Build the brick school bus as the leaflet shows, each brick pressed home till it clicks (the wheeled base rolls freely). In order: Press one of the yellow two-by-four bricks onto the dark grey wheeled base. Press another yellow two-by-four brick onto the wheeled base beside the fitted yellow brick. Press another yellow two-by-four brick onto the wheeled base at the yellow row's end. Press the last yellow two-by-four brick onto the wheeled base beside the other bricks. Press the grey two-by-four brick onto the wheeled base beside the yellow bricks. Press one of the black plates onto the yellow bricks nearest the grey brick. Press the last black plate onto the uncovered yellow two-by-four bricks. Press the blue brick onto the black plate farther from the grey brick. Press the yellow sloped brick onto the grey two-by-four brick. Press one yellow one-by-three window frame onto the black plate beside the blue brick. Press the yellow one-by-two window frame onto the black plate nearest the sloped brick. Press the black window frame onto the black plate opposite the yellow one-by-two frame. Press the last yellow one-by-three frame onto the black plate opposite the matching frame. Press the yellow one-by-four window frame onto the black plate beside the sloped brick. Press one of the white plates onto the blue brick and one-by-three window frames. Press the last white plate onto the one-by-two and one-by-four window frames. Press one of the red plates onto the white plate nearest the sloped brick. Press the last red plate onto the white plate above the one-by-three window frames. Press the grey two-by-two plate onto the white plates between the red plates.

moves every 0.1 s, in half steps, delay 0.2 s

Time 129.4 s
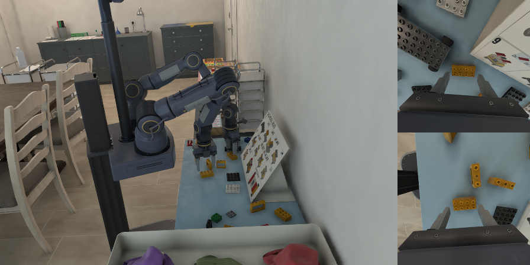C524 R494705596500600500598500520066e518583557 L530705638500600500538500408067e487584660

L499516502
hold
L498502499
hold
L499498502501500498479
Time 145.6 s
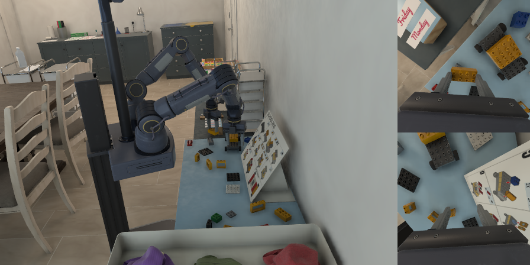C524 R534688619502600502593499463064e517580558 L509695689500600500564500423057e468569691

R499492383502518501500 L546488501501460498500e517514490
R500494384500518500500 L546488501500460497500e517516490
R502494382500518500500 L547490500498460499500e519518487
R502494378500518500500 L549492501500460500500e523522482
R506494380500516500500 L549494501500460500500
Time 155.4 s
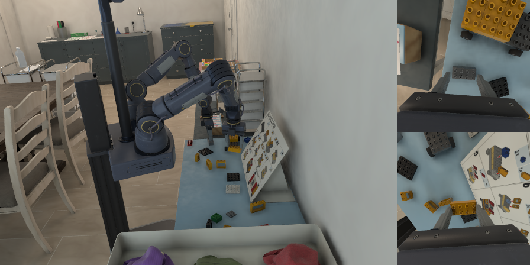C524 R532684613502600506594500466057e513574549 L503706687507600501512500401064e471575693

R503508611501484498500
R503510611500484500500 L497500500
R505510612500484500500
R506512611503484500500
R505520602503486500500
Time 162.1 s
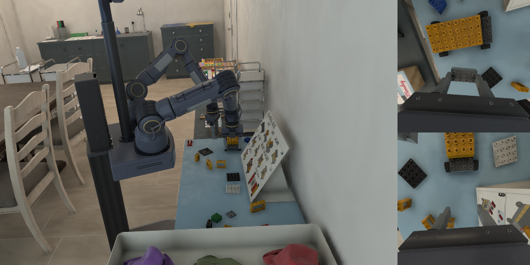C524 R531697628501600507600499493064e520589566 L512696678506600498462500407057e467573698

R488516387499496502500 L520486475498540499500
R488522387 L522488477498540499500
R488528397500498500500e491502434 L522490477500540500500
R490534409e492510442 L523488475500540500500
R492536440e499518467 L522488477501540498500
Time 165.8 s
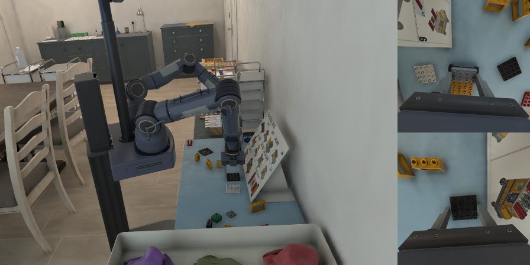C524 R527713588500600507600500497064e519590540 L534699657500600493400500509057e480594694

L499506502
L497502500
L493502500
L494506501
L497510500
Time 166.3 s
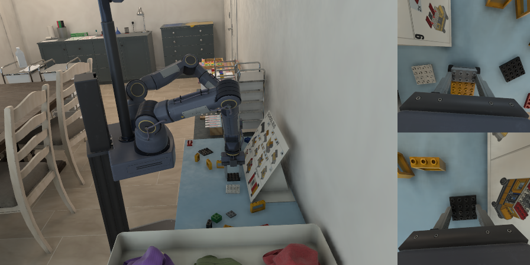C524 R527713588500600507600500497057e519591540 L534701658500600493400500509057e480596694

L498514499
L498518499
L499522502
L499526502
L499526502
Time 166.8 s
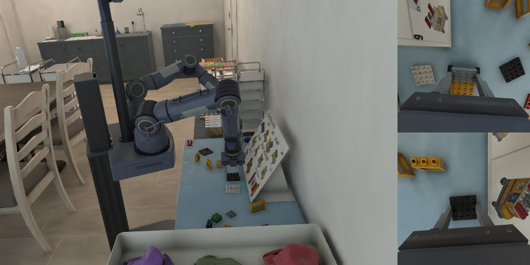C524 R527713588500600507600500497057e519591540 L534701658500600493400500508057e480596694

L497526500
L499530502
hold
L499532502
hold
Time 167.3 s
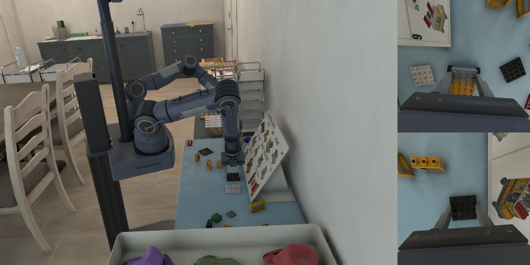C524 R527713588500600507600500497057e519591540 L534702658500600493400500508057e481597694

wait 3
R502498501
hold
hold
R502500501
hold
L499528502
L499516502
L499502502500500500510e498506506
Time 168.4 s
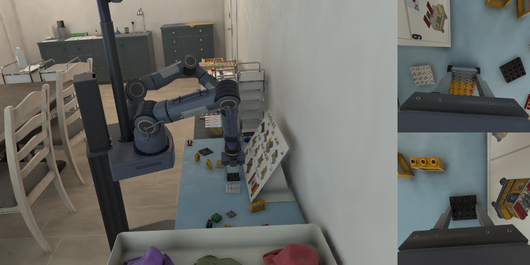C524 R527713588500600507600500497057e519591540 L534702658499600494400500508057e481597694

L497500500500500500507
L498500499
hold
hold
hold
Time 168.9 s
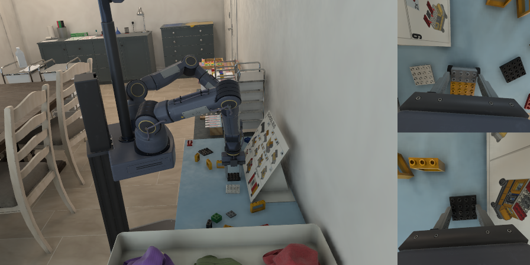C524 R528713589500600507600500497057e519591540 L534702658499600494400500508067e480597694

hold
hold
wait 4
L496500502
hold
hold
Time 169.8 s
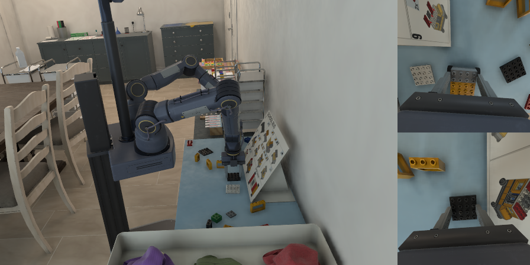C524 R527713588500600507600500497057e519591540 L534702658499600494400500508064e480597694

hold
L497482500
R497496500 L493466500500498500500
R498480503 L478460499500490500500
R501462513 L458470499500482500500
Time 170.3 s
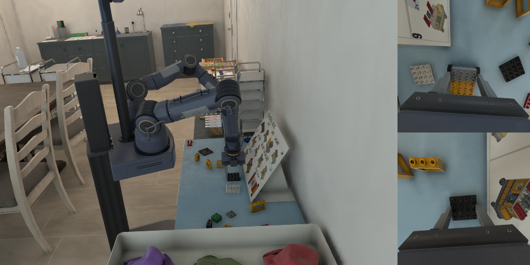C524 R527713588500600507600500497057e519591540 L534701658499600494400500508064e480596695

R508444540500502500500 L437484501500472500500
R510436571 L423500501498466499500
R513440594500502500500e503486547 L416512500500462500500
R514450607e509500559 L416516500500462500500
R514462614500502500500e511510570 L416520500499460502500
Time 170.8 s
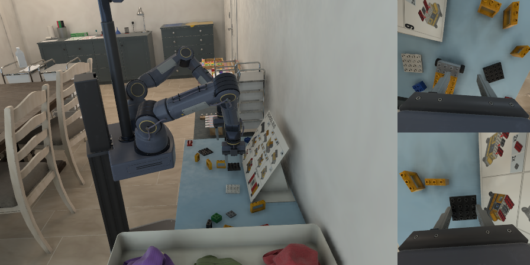C524 R529702598500600507600500496057e518585542 L520696658501600493401500487064e475585697

R511470614e511514577 L417524501499462502500
R508476617500502500500e509522583 L418534500500462500500
R508480615501504498500e506526584 L430540498500468500500
R507486616 L450542498500478500500
R507488619 L471536499500488500500
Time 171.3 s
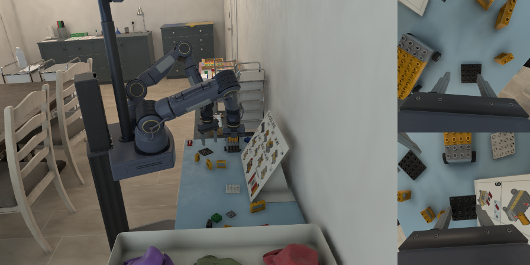C524 R532693627500600507600501494057e520587560 L500703658503600494411500455064e473577693

R507494619500502500500 L488522499
R507498616
R504504610
R503514594501502498500
R503524567
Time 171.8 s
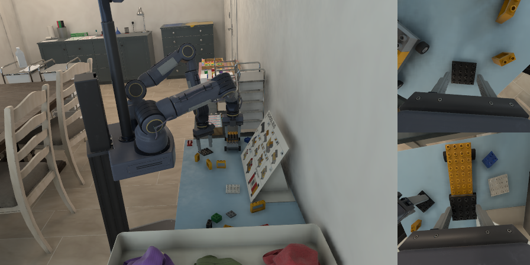C524 R535692658499600506600501492057e518595584 L495709658504600494414500448064e477578686

R502530538
R502520511 L498500499
hold
R500498497
hold
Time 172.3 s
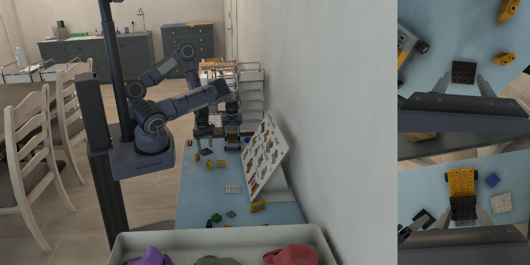C524 R535697670500600507600501491057e514605598 L495709658504600494414500448064e477578686

hold
hold
R497498498 L500498497
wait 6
R497502498e504510495 L498510499e505514504
R495506496 L498522499e512522501
R496510495 L497522498
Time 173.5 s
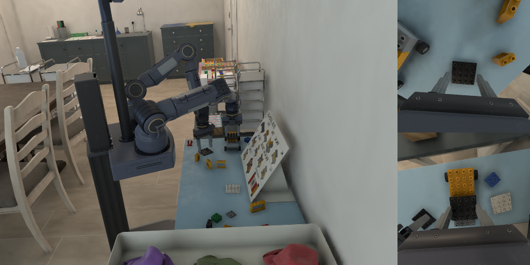C524 R535697670500600507600501491057e514605598 L495709658504600494414500448064e477578686

R500508497 L500514497500500500482
R500506497
R501504498
R498502499
R496500499
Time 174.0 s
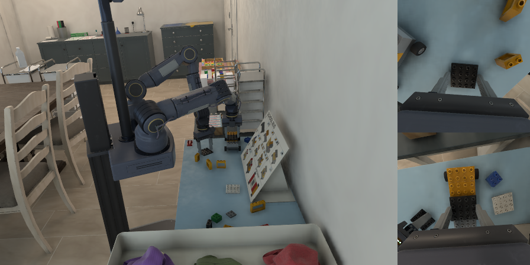C524 R535699670500600507600501491057e514607598 L495713658504600494414500448064e479581685

R496504499
R497510498
R497514498
R498518496
R498522496
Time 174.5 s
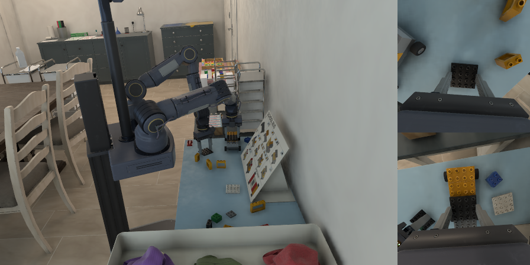C524 R535700670500600507600500491057e514607598 L495713658504600494414500449057e479581685

R498528496
R496530495
R498534493
R496536492
R496538492
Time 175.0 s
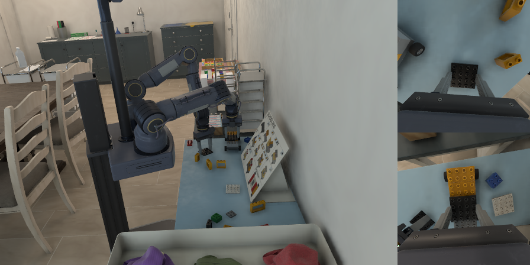C524 R535700670500600508600500491057e514608598 L495713658504600494414500448057e479582685

R496538492
R497538490
R497540490
R497542490
hold
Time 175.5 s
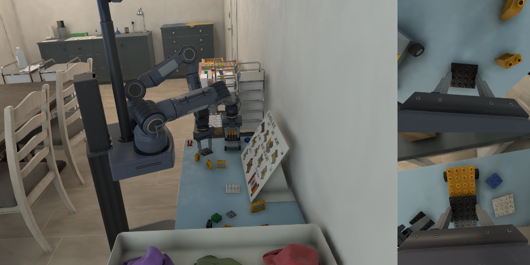C524 R535700671500600508600500491057e514608599 L495713658504600494414500448057e479582686

R497544490
hold
hold
hold
hold
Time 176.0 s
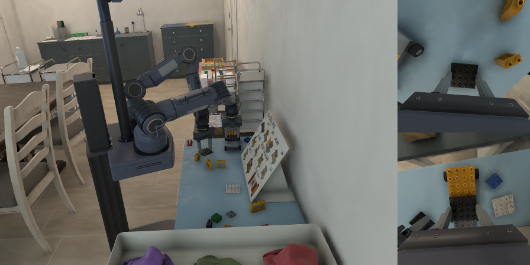C524 R535701671501600508600500491057e514608599 L495713658504600494414500448057e479582686

hold
L502498501
hold
L502500501
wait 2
R495546489
R495548489
hold
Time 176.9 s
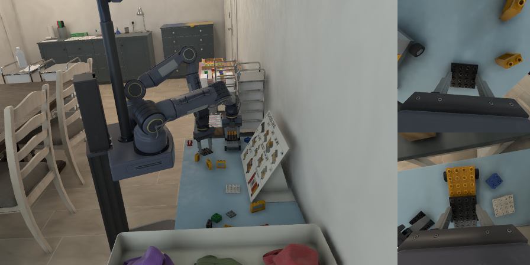C524 R535701671501600508600500491057e514608599 L495713658504600494414500448057e479582686

R497550490
R497552490
R495554489
hold
hold
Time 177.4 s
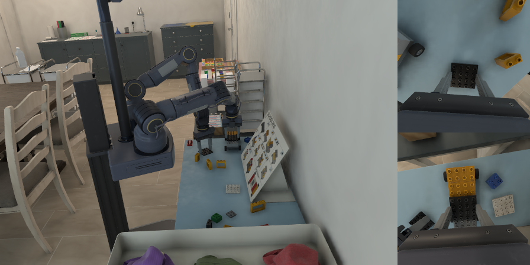C524 R535701671501600508600500491057e514608599 L495713658504600494414500448057e479582686

hold
hold
R495526489
R495504489497500500510
R498500493499500502506
R497498498
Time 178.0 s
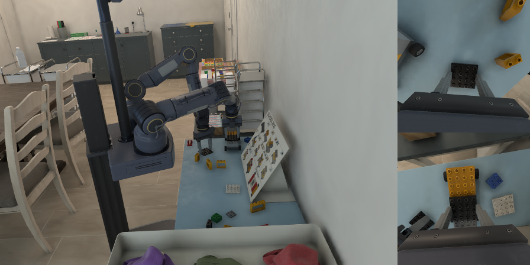C524 R535701670501600508600500491057e514608599 L495713658504600494414500449057e479582686

R497498498
hold
hold
R498498499
R498488499
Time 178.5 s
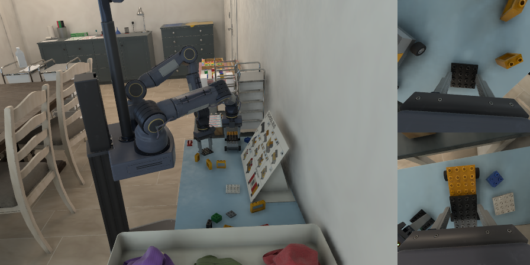C524 R535700670500600507600501491063e514607598 L495713658504600494414500448057e479581686

R498480499497500500500
R499482504491500499500
R500494507486500499500
R498500506
hold
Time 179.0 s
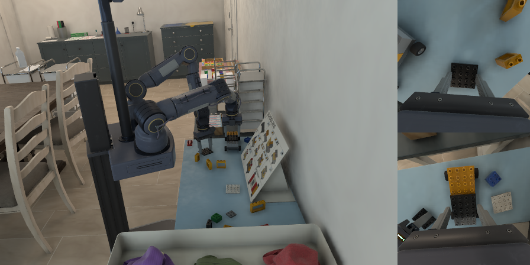C524 R535698670500600506600501491063e513606599 L495713658504600494414500448057e479581686

hold
R498498499500500500475
hold
R498500499
hold
